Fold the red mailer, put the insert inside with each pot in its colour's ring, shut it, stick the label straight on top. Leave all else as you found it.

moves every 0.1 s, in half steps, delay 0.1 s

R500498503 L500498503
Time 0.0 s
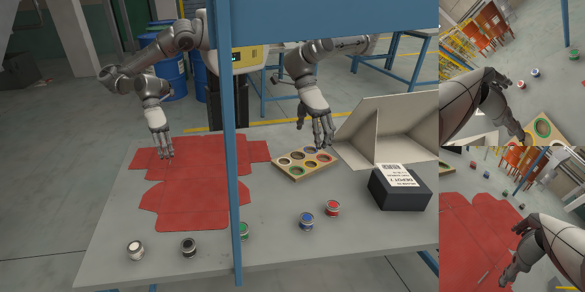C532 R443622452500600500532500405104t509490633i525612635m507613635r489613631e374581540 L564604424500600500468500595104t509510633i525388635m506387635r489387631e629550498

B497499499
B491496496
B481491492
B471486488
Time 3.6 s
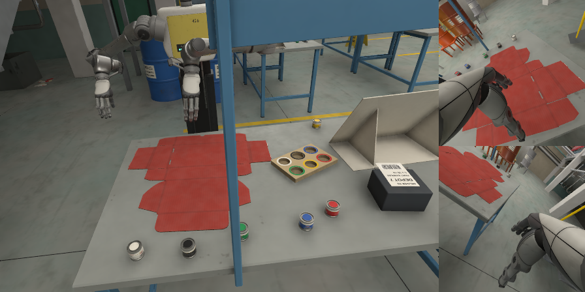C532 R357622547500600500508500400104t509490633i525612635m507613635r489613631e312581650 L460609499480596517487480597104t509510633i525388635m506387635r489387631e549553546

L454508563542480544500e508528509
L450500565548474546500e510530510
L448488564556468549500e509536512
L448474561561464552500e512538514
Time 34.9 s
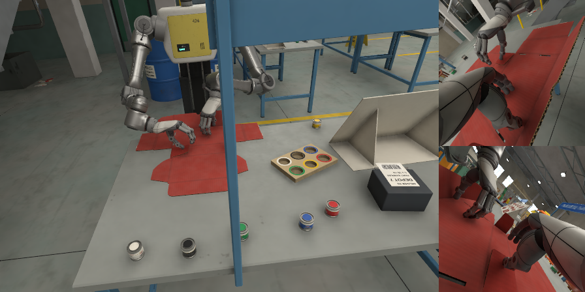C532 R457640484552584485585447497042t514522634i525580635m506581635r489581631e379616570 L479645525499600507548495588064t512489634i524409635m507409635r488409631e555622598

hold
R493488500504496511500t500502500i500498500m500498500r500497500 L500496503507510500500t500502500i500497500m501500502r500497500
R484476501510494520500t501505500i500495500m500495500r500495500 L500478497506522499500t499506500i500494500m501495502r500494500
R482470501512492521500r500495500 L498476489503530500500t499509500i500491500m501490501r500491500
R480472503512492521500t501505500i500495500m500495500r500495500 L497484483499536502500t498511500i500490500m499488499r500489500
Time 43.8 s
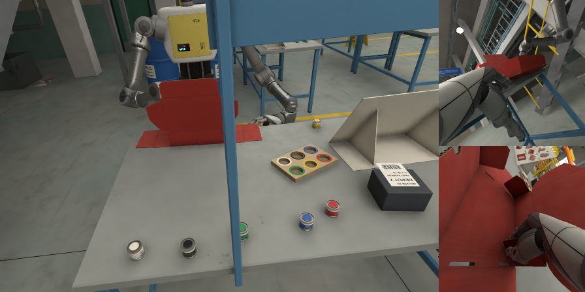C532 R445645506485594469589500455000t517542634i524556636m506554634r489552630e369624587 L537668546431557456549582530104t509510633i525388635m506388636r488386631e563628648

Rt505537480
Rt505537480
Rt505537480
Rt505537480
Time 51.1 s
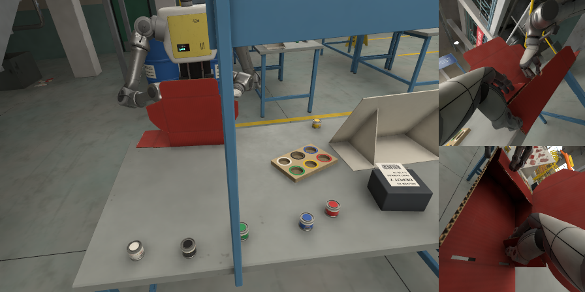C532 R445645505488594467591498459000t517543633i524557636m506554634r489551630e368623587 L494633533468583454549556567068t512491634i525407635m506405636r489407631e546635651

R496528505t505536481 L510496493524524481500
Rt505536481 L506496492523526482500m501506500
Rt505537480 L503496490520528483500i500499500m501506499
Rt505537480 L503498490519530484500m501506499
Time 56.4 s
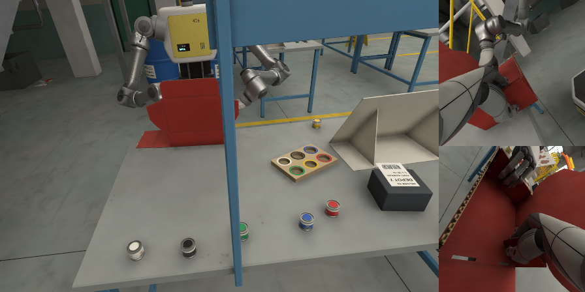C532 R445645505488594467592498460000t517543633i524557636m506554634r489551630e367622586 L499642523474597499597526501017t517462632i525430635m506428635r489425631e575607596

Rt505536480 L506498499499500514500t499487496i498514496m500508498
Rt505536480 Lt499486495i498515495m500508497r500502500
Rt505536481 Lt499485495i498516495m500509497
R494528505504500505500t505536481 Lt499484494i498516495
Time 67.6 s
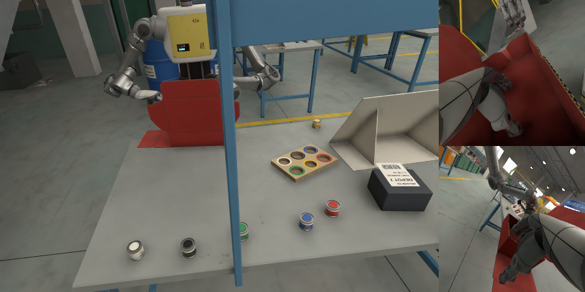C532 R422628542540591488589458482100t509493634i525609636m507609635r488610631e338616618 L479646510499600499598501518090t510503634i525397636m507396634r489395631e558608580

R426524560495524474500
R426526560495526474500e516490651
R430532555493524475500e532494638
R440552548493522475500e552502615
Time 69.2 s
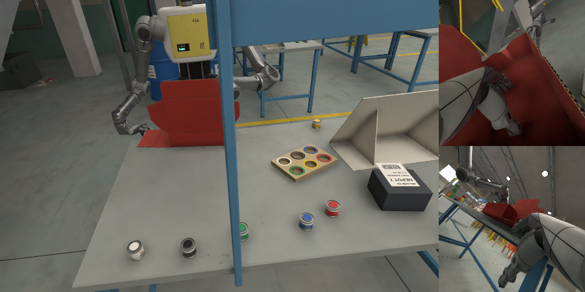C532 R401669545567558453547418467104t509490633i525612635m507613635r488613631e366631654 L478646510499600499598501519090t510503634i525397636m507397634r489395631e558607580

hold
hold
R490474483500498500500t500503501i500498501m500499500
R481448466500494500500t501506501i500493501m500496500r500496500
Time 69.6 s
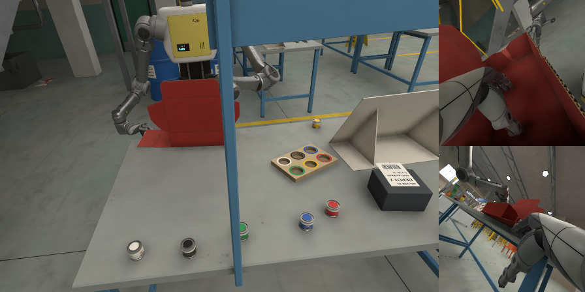C532 R401668545567558453547418466104t509490633i525612635m507613635r488613631e366631655 L478646510499600499598501519090t510503634i525397636m507396634r489395631e558607580

R485436459500492500500t501509501i500490501m500492500r500493500
R494436461500492500500t502510500i500489500m499490500r500490500e461490466
R506434462500492500500t502509499i500490499m500490500r500489500e463490466
R516432465500490500500t501509500i500490500m500490500r500489500
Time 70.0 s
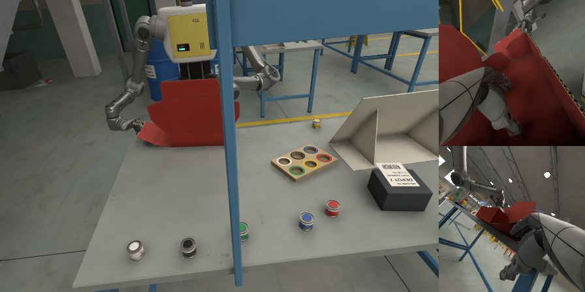C532 R398655537569558457549419469084t510501634i525600636m506602635r488604631e358629648 L478646510499600499598501519090t510503634i525397636m507397634r489395631e558607580

R525432466500488500500t501509500i500490500m500490500r500489500
R533438469500486500500t502510500i500490500m500490500r500490500
R540440472500480500500t502509500i500496500m500495500r500494500
R545442476498476499500t501503500i500496500m500495500r500495500
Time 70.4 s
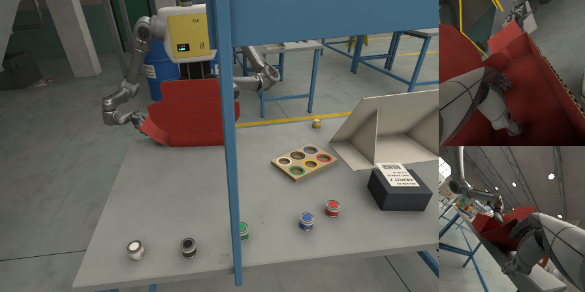C532 R404641530573558464552419474059t512513634i525587636m507589635r488590631e352627639 L478646510499600499598501519090t510503634i525397636m507397634r489395631e558608580

R554448480498476499500t500503500m500497500r500496500
R559454484500476500500t500506500i500495500
R566460489500474500500t501517498i500489499m500496499
R570466492500476500500t500500501i500501500m500501500
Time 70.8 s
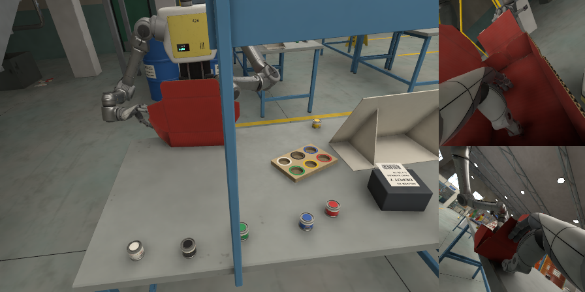C532 R415631527578558478555418484048t513519634i525583636m507584635r488586632e350626626 L478646510499600499598501519090t510503634i525397636m507397634r489395631e558608580

R573472499500478500500t499495500i500504500
R568476508500482500500
R544486508500490500500
Ri501503500
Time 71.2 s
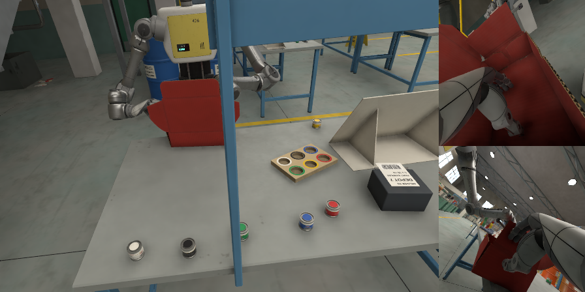C532 R430625528581558490557418492050t513517634i524583635m507585635r489586632e352626615 L478646510499600499598501519090t510503634i525397636m507397634r489395631e558608580

hold
R500500500i501503500
R504500501
R520500500501500506500i500502500e496496492
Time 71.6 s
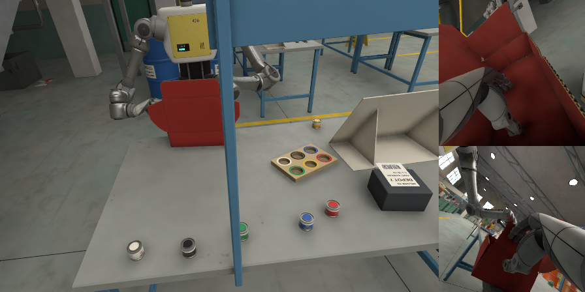C532 R430625528581558490557418493052t513517634i525584635m507585635r488586632e353626614 L478646510499600499598501519090t510503634i525397636m507397634r489395631e558608580

R534500501502500511500e495494486
R540504500501500518500e493492480
R541510498502500524500e490488473
R538512498503500530500
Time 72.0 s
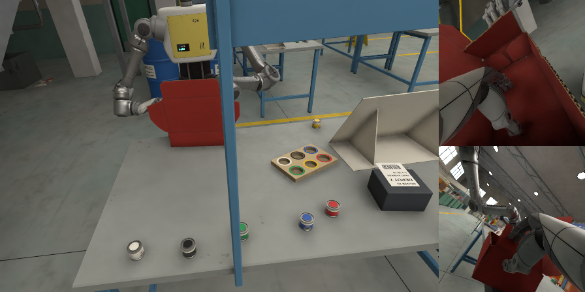C532 R436626527575565491565424492051t513517634i525584635m507585635r488586632e352625611 L478646510499600499598501519090t510503634i525397636m507397634r489395631e558608580

R533516499504500535500i500503501
R524520501504502535500
R520522500504502535500i500499500m500501501
R516520499504500535500i500498500
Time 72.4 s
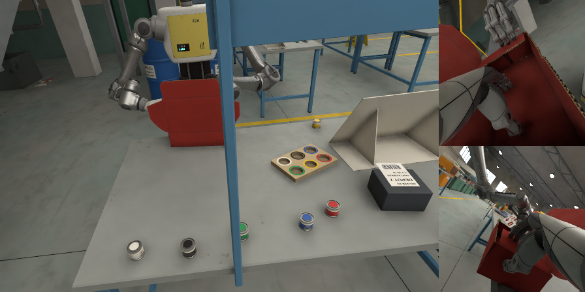C532 R442631527558582493581442489053t513517634i525587636m507585635r488586632e349621604 L478646510499600499598501519090t510503634i525397636m507397634r489395631e558608580

R513518499504500535500
R510516500504500535500i500499500
R510518500504500535500
R511518498504500535500m500498500
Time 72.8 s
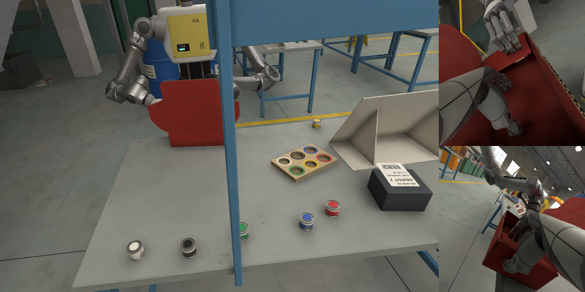C532 R443634527535593496593464488053t513517634i525585636m507586635r488586632e349617596 L478646510499600499598501519090t510503634i525397636m507396634r489395631e558608580

R510516500504500535500
R506508499m500498500
R503502500501500508500m500498500
hold
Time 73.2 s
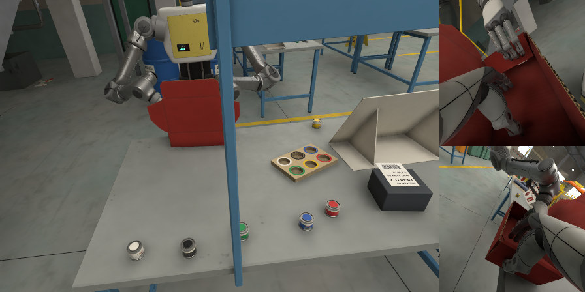C532 R444637527517598498598482487052t513517634i525585636m507585635r488586632e351615588 L479646510499600499598501519090t510503634i525397636m507396634r489395631e558608580

hold
R503504500499498504500t500502500i500498500m500499500r500498500
R504508501500498510500t501505500i500494500r500495500
R502510501502498514500m500501500r500495500
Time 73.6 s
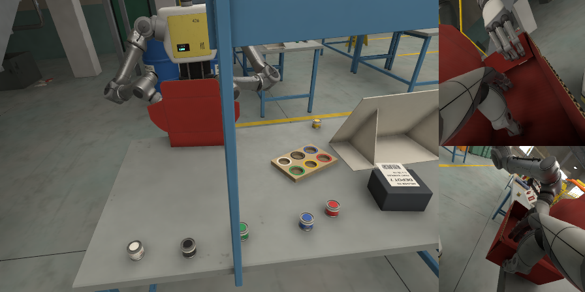C532 R444638527515599498598485488051t513518634i525584636m507585635r489585632e351614587 L478646510499600499598501519090t510503634i525397636m507396634r489395631e558608580

R499512502502498514500t499500500i500499500m500499500r500495500
R499510502502498514500t500506499i500497499m500498499
R496510502502498514500t500507499i500496499m500496499
R496510502501498513500t500506500m500497500
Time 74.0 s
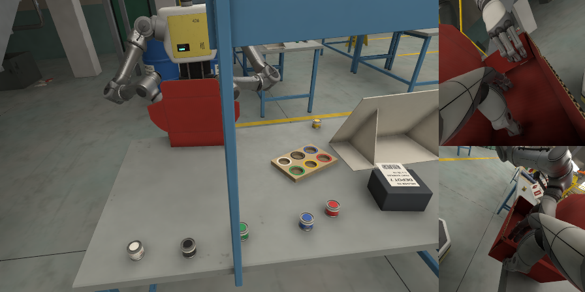C532 R443640527505600500599495489044t514522634i525581635m506583635r488580632e353613583 L478646510499600499598501519090t510503634i525397636m507396634r489395631e558608580

R496510502501498513500t500504500i500496500m500498500r500498500
R497508500502498514500t499503500i500496500m500498500r500497499
R496508499502498511500t500504499i500496500m500497500r500499500
R493506500500498497500t500504499m500497500r500499500e497506510
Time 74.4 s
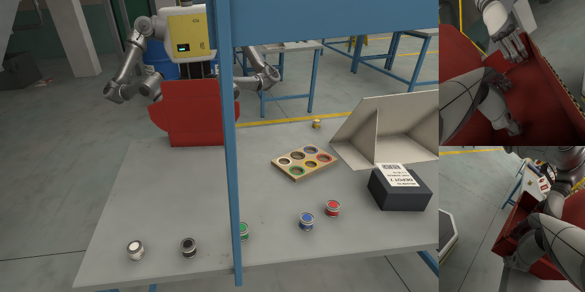C532 R442642528495600501599505490036t515527634i525577635m506580635r489577631e354612580 L479646510499600499598501519090t510503634i525397636m507396634r489395631e558608580

R489502502499500482500t500503499i499496499m500497500
R488500503497500473500t500502500i499496500
R487500501496500472500t499502500r500499500
R487500501497500470500t499502500i500495500m500498500
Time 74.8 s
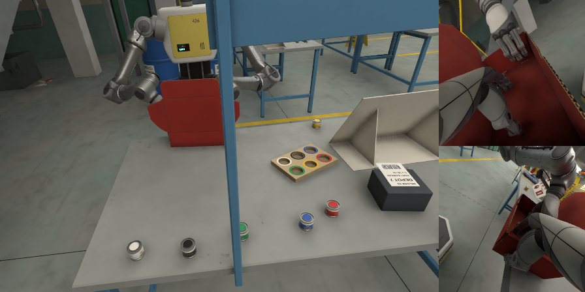C532 R441642528508600499599492491031t515530633i524576635m506578635r489577631e351613585 L478646510499600499598501519090t510503634i525397636m507396634r489395631e558608580

R488500499499500472500t500504500i500494499m500497500
R491500498499500482500t500505499i500493498m500496499r500498500
Rt500506499i500492498m500496499
Rt500506498i499492498m500496499
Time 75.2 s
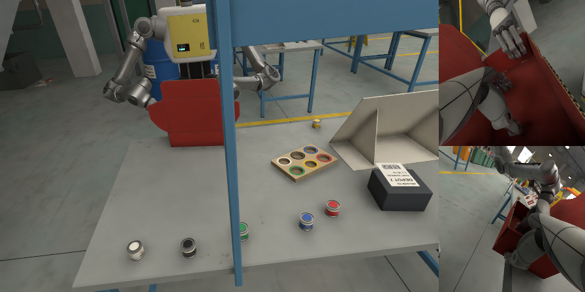C532 R439642528524597498597476491024t516535632i525574635m506575635r489576631e348615593 L478646510499600499598501519090t510503634i525397636m507396634r489395631e558608580

R500500500t500505499i499492499r500498500 L500500500500500500500
Rt500506499i499492499m500496500
Rt500507498i499492498r500498499 Lt500499500
Rt500509498i499491498m500496500r500497499 Lm499499500
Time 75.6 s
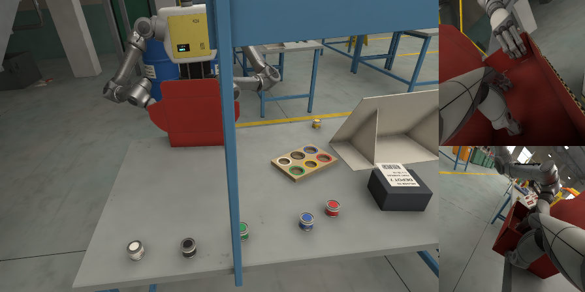C532 R439642528524597498597476491019t516537632i525571635m507573635r489574631e347615593 L478646510499600499598501519090t510502634i525396635m507396635r489395631e558608579

Rt500511497i499489498m500495499
Rt500512496i499489497r500499500
R499498502499500492500t501514495i499488496m500494498r500499500 L504510505501500498500
R493498502499502482500t501516495i499487496 L507520508504500498500
R493498502499502482500t501517494m500494498r500498500 L507524508
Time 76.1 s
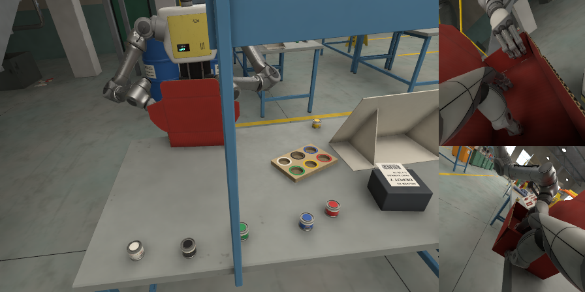C532 R439642528528596498596472491017t517537632i525570635m507571635r489573631e347615594 L478646510499600499598501518090t510502634i525396635m507395634r489395631e558608580

R497496500t501517494i498487496m499493498
Rt501517494i498485496m499492498r500497499
Rt501518493i498485495r500496499 L508524506
Rt501520492i498485495m500492497
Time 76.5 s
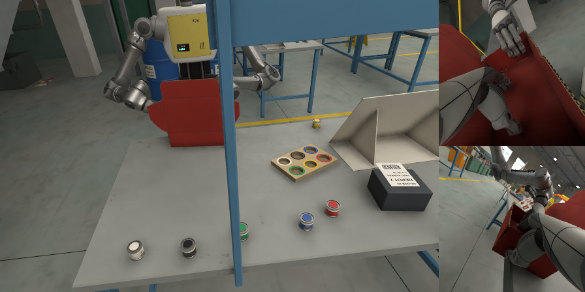C532 R439642528534594497594466491014t517539632i525568635m506570635r489572631e346616597 L479646510500600499598500518090t510502634i525396635m506395634r489395631e558607579

R500496500498500496500t501522492i498485495
R499496502498500489500t501522491i498485495m500493497
R499498502498500486500t501524490i498484494m500493497r500498500
R500496500498500486500t501524489i498484494m500492497r500498500
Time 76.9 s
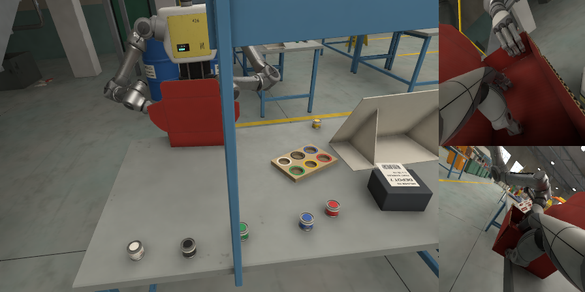C532 R438642528538592496592462491009t517541632i524565635m506567634r489570631e346617598 L479646510500600499598500518090t510501634i525396635m506395634r489395631e558607579

R500496500500500490500t501525489r500498500
Rt502526488i499485495r500497499
Rt502528487i499485494r500497499
Rt502528486i498484494m499494497
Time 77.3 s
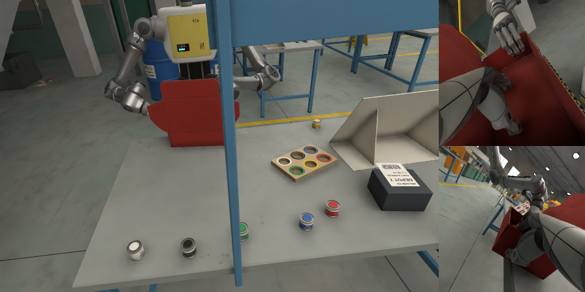C532 R438642528542591496590458491007t517541632i525563634m507565634r489568630e346617600 L479646510500600499598500518090t510501634i525396635m506395634r489395631e558607579

Rt502529486
R503496502501500506500t502530485m500494497
R506496502503500520500t502531484i498483493m500493497r500497500
R509498502503498530500t502533483i498483493m500492497
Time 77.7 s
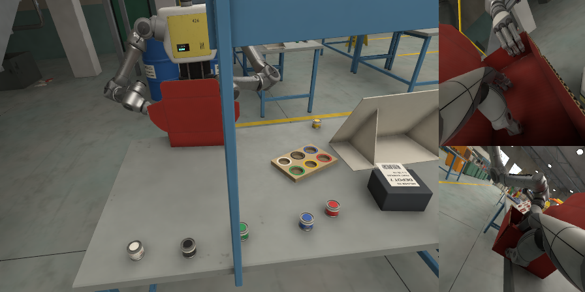C532 R438642528537593496592462491005t517542632i524562634m506564633r489567630e346617599 L479646510500600499598500518090t510501634i525396635m506395634r489395631e558607579

R510498500502498534500t502532483
R510498500504500535500t502533483i498482493r500497499
R510500500504502535500t502533483r500497499
R509502502503500537500t502533483
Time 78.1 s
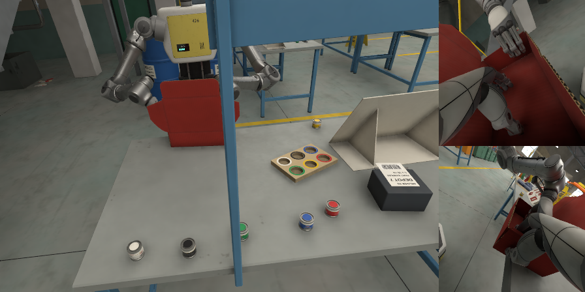C532 R439642528514599499599486491004t517542632i524561634m506563633r489565630e347613590 L479646510500600499598500518090t510501634i525396635m506395634r489395631e558607579

R509504502503500540500t502534482
R509504502503500540500t502534482m500493498
R507506500504500538500t502534481
R507508500504500538500t502535481m500494498r500499500
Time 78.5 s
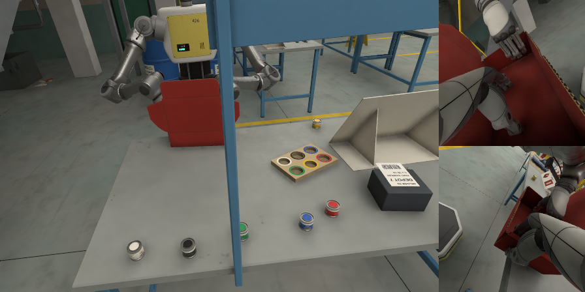C532 R439642528487599501599513491004t517542633i525561634m507562633r489563630e352609578 L479646510500600499598500518090t510501634i525396635m506395634r489395631e558607579

R507508500503500540500t502535481i497484493
R504508501503500530500t502536481m499495499
R502506501501500516500t502535482 L505524506503498500500
Rt502535481i498485494r500498500 L505524506
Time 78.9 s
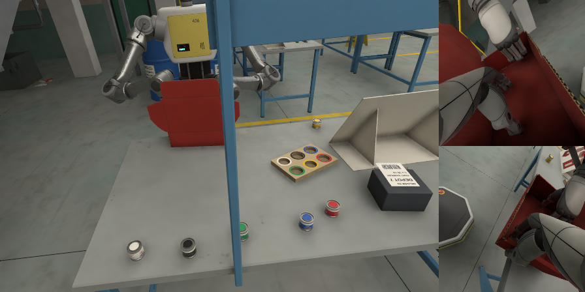C532 R440643528466594503594534491005t517540633i524560634m506562633r489563630e360606569 L479646510500600499598500518090t510501634i525395635m506394634r489395631e558607579

Rt502535481
Rt502536481
Rt501536481r500497499 L505500506
Rt501536481 L505464506
Rt501536481 L503428502
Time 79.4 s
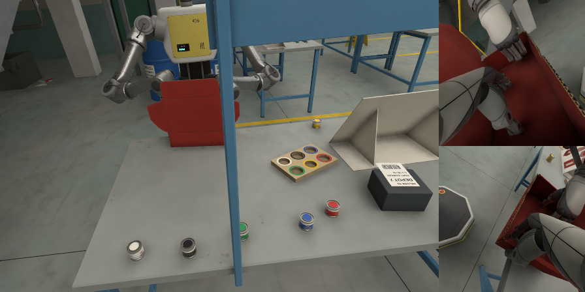C532 R440643528466594503594534491005t517540633i523560633m506562634r489562630e360606568 L479646510500600499598500518091t510501634i525396635m506394634r489395631e558607579

Rt501536481 L502406501t500501500
Rt501536481i499486495 L500406503
Rt501536481 L504410501500498500500
R482506487501500506500t501536481 L519430494499488502500
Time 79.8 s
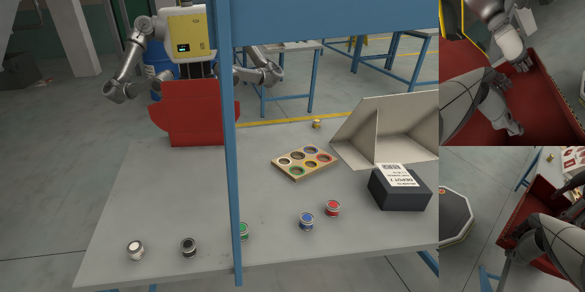C532 R440643527466594503594534491005t517540633i524560634m506562634r489562630e360606568 L479629510500600500598500519091t510502634i525396635m506395635r489395631e561601575

R460504463501498506500t501536481e489486494 L536456489499476504500
R444504448501496506500t501536481 L546478484499468504500
R440504443501496506500t501536481 L550490480496464505500
R438504442501496506500t501536481i498487495 L550496480496464505500
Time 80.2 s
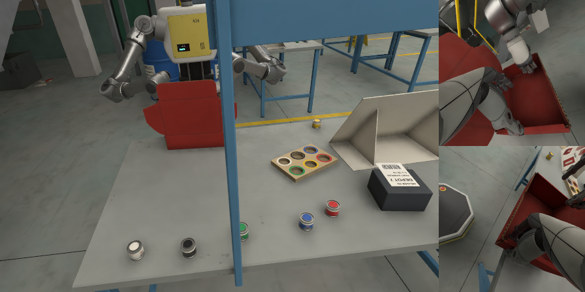C532 R433643521466594502594534493005t517540633i525560634m506563634r489563630e357603568 L486619508498600499594502534091t510503634i525396635m506395635r489395631e566598576

R437504441499496504500t500536481 L550498482496466505500
R438504442t500536481 L550496482496466505500e510520530
R438502442499498504500t500536481 L549496481495464504500
R438502442501496506500t500536481 L549496481495464504500
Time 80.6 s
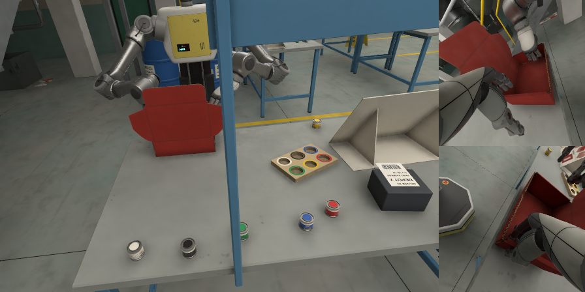C532 R421643509466594501594534496005t517540633i525560634m506563634r489563630e353598566 L497618503495600495582507557091t510503634i525396635m506395635r489395631e570601583

R438502442501496506500t500536481 L550496482496464505500
R440502443499496504500t500536481 L550496482496466505500
R440502443t500536481 L550496482495466504500
R440502443498498506500t500536481 L537496487496474502500
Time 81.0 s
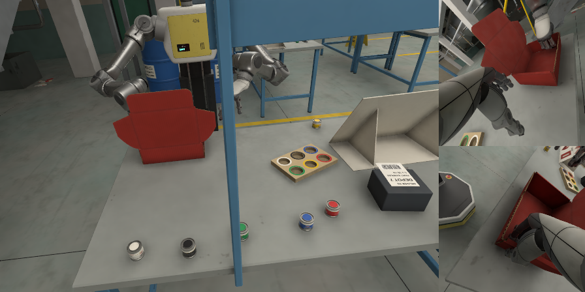C532 R409643496466594500594534500005t517540633i525560634m506563634r489563630e351592562 L507617499493599491564512576091t510503634i525396635m506395635r489395631e572605588

R443502443498496506500t500536481
R456500458t500536481i498488496 L503500500
R479500482t500536481
Rt500536481
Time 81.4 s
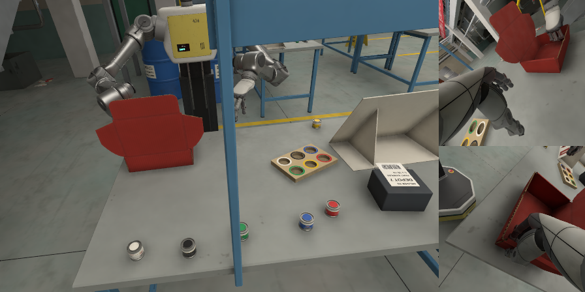C532 R398643485466594499594534502005t517540633i525560634m506563634r489563630e352587558 L512617497493599489555513583091t510503634i525396635m506395635r489395631e572606591

Rt500536480
Rt500536480
R499502502t500536480
Rt499527488i498491497m500496499r500497499
R499500502t499508497i499497499m500499499r500499500
R499498502t500499500i500501500m500501500r500501500
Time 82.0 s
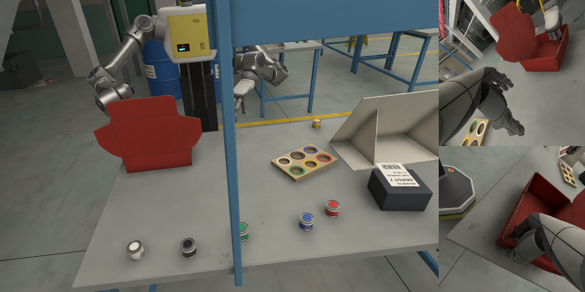C532 R397643484466594499594534502006t517540633i525561634m506563634r489563630e352587558 L512617497493599489555513583091t510503634i525396635m506395635r489395631e572606591

hold
R500496503500500503500i500501500r500501500 L499498502
R500494503t500500499i500501500m500502500r500501500
R500490503498500499500t500498499i500503500m500504500r500504500
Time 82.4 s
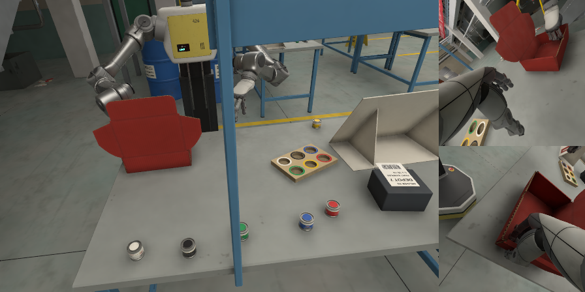C532 R397642484465594499594535502010t517538633i525563634m506564634r489564630e352587558 L512617496493599489555513583091t510503634i525396635m506395635r489395631e572606590

R499474502494500488500t499492500i500508500m500508500r500508500
R495456504489498477500t498487501i500514500m500511501r500511501
R491448506487498471500t498487501i500513501m500512501r500512501
R492448504488498469500t498488501i500512501m500511501r500511500
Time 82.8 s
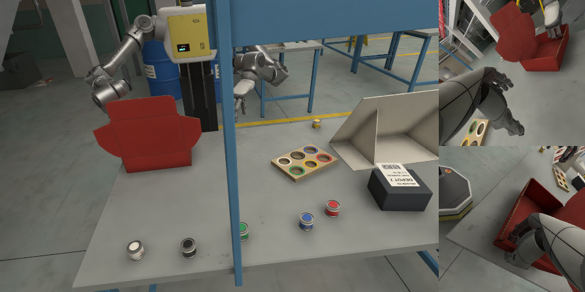C532 R397637484472596495596528501025t515531633i525571634m506573634r489572631e348586561 L512617496493599489555513583091t510503634i525396635m506395635r489395631e572606590

R492448504488498469500t498490500i500510500m500511500r500511500
R492450504489500472500t498490500i500511500m500511500r500511500
R484452508499508477500t498489500i500511500m500511500r500511500
R477454511512514487500t498489500i500511500m500511500r500511500
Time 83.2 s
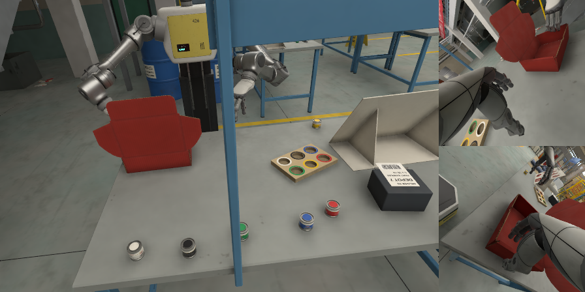C532 R396627484494599485600506501054t513516634i525586635m506587635r489587631e340586567 L512617496493599489555513583091t510503634i525396635m506395635r489395631e572606590

R473460513520518493500t498489500i500511500m500511500r500511500
R478468513522518497500t498489500i500511500m500511500r500511500
R487480508516512499500t498489500i500510500m500511500r500511500
Rt498489499i500509500m500511500r500510500
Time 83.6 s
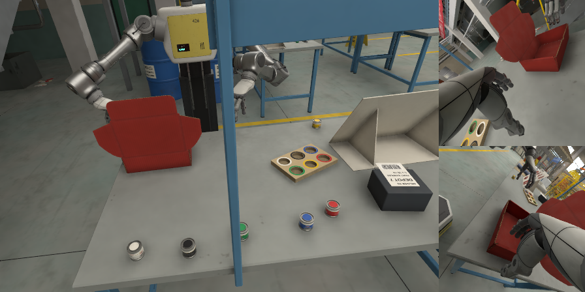C532 R391619487500600497599500489083t511502634i525601635m506601635r488601631e337583568 L512617496493599489555513583091t510503634i525396635m506395635r489395631e572606590

Rt499491499i500508500r500508500
Rr500505500
hold
R500498503
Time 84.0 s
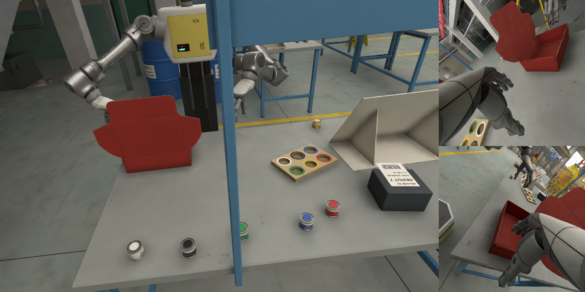C532 R391618487500600500599500487104t509490633i525612635m506612635r488612632e337582568 L512617496493599489555513583091t510503634i525396635m506395635r489395631e572606590

R502498504
R502496504
hold
hold
hold
